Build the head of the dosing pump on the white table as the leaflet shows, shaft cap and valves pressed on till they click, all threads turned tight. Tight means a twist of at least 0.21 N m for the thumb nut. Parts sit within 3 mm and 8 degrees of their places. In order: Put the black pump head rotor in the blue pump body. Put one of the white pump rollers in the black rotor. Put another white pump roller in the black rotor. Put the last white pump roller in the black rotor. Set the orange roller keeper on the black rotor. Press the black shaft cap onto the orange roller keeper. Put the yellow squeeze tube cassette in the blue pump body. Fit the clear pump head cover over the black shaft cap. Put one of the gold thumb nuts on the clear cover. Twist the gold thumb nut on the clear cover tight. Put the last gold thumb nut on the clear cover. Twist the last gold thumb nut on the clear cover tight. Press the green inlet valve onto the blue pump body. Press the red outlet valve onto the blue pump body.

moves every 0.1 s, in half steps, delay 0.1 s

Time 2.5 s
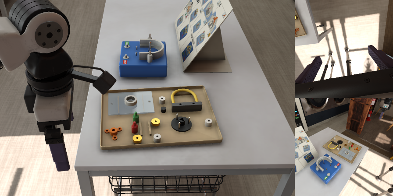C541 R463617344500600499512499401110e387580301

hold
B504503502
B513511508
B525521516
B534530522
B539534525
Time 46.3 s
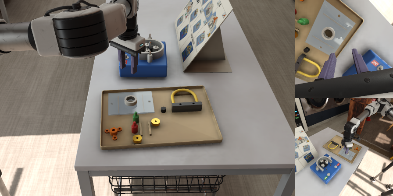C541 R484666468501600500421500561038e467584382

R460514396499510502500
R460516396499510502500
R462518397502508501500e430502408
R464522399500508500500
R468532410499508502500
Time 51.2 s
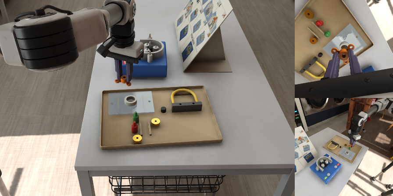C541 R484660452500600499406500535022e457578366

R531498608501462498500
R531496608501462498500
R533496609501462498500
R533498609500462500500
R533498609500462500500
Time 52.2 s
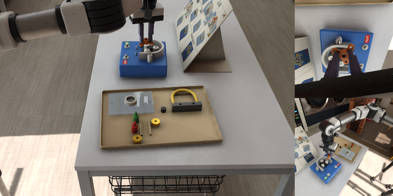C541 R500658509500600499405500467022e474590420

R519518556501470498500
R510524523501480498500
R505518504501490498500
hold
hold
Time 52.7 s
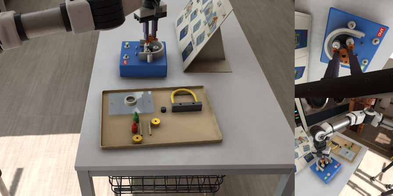C541 R503662519500600500414500450022e473595434

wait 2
R500508497498502499500
R500516497497502497500
R500522497
R501524498
R501524498
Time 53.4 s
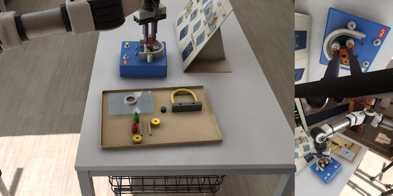C541 R503665518501600499413501450022e473596434

R500522500
R500516500
R500512500
R500508500
hold
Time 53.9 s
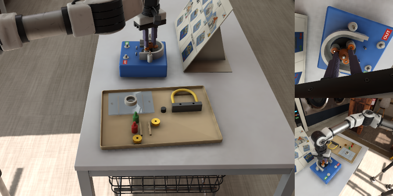C541 R503670518501600499413501450022e473599435

hold
R500502500500500500510
hold
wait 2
R500502500
hold
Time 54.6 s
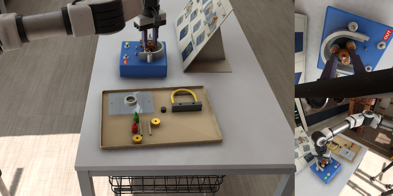C541 R503670518501600499413501450032e473599435

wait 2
R500478497
R502458488
R504456454500498500500
R505472417500492500500
R507492393500486500500
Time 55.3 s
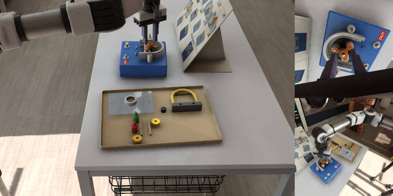C541 R503664515502600499413501450032e474595430

R506506387500480503500
R505518386500478503500
R505522386500478503500
R505522389502476501500
R505522389502476501500
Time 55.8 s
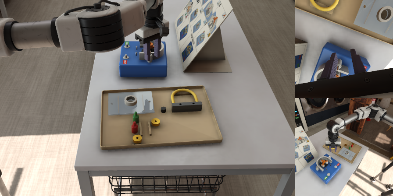C541 R505666486501600499423500436032e474593402

R505524389500478500500
R505528391499478502500
R505538404499478502500
R504544418500478503500
R501542447502482501500
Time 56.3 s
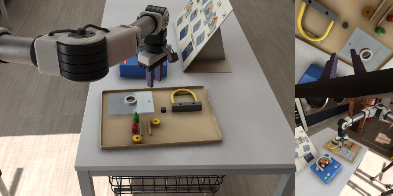C541 R506673458501600500438500422032e468595379

R500534474500488500500
R501520493
R501506498500498500500
hold
hold
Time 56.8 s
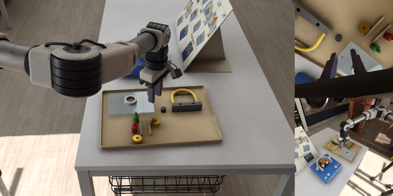C541 R507680451500600500446500416032e466599373

hold
R503498500500530500500
R506494499499560502500
R511494496499576502500
R516496493500576500500
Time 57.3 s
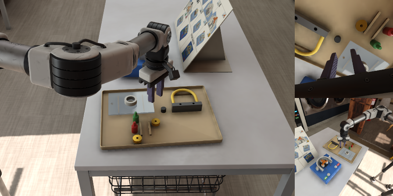C541 R507679450500600500430500429032e466598373

R519498489498576499500
R520498491498576499500
R519502492499576502500
R516504493500576500500
R511504493500576500500
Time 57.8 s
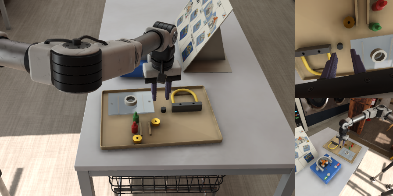C541 R512679448500600500401500489032e466597374

R508504496500572500500
R505504497499558502500
R503504500500542500500
R500502500500522500500
hold
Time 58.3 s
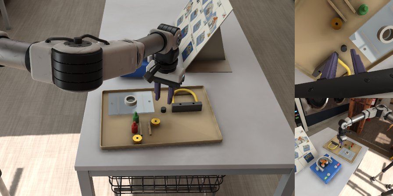C541 R514680447500600500410500544032e467597375

hold
R500520500
R498536499
R498544499
R500538500
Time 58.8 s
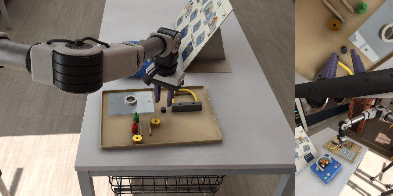C541 R514684447500600500412500547032e467599375

R499530502
R499522502
hold
R501504498
hold
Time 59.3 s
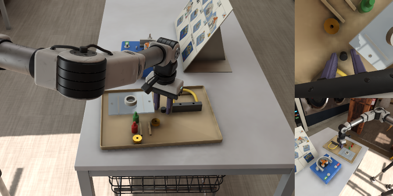C541 R514691447500600500412500547032e467603376

R500500500500500500468
hold
hold
hold
hold
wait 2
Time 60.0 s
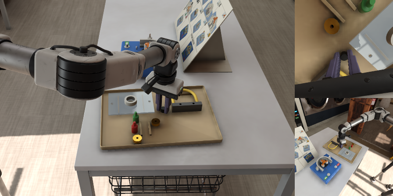C541 R514691447500600500412500547017e467603376

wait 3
R500480500e498498496
R502458501
R502428504500494500500
R498410512500488500500
R496404530500480500500
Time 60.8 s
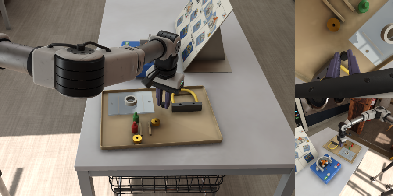C541 R514683448500600500411500546017e467599375

R494412549500472500500
R491430572500468500500
R487448590500468500500
R485468601498468499500
R485484604500468500500
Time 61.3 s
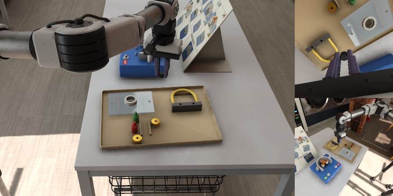C541 R512662462500600500403500523017e469590384

R484494606500466500500
R484496606500466500500
R483496607501468498500
R484496606501468498500
R484496606501468498500
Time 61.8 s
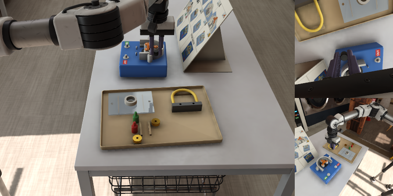C541 R507659490500600500400500494017e475591406

R485496604500468500500
R486502597500468500500
R487510582501470498500
R493518551501476498500
R498522522501482498500
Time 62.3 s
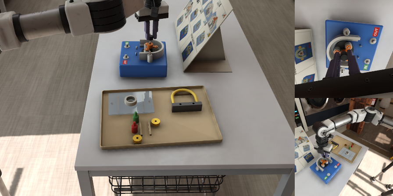C541 R504660515500600500406500466017e474594430

R499516504500490500500
R500508500
hold
hold
hold
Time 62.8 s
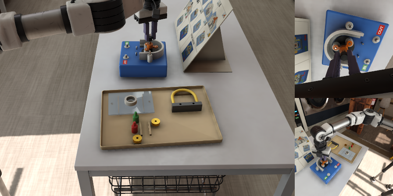C541 R503663518500600500409500458017e474596433

R500508500
R500516500
R500520500
R500516500
R500514500
R500512500
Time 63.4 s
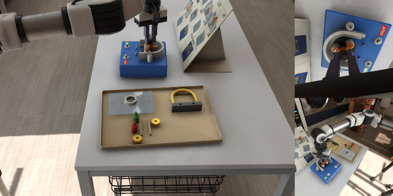C541 R503666518500600500409500458017e474598433

R500514500
R500518500
R500518500
R500520500
hold
R500518500
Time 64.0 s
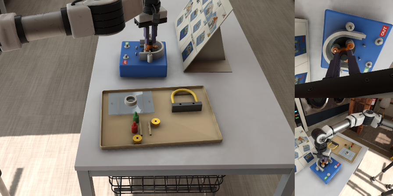C541 R503667518501600500409501458017e474599433

R500514500
R500506500
R500504500
R500502500
hold
hold
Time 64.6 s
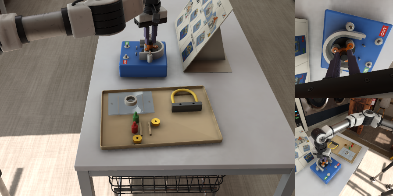C541 R503667518500600500409500458017e474598433

R500498500
R500496500
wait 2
R500496500501500498510
R500496500501500498509
hold
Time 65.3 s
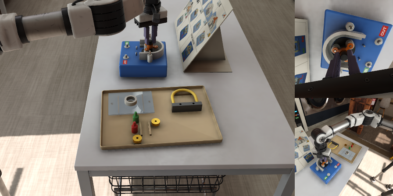C541 R503667518500600500409500458017e474598433

hold
hold
hold
hold
hold
R503480490500492500500
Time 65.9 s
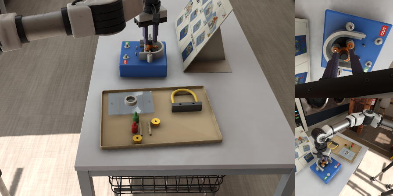C541 R503666518501600500409501458026e474598433

R509464473500482500505
R522468441500468500500
R529488413500456500500
R537506396500452500500
R536514395499450502500
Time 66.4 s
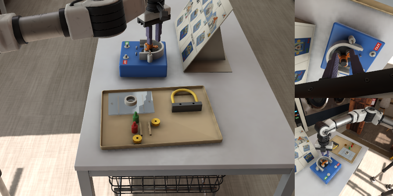C541 R507661507501600500420501440031e475595422

R536520395499450502500
R536522395500450500500
R536522395502450501500
R536522395502450501500
R536526398500450500500
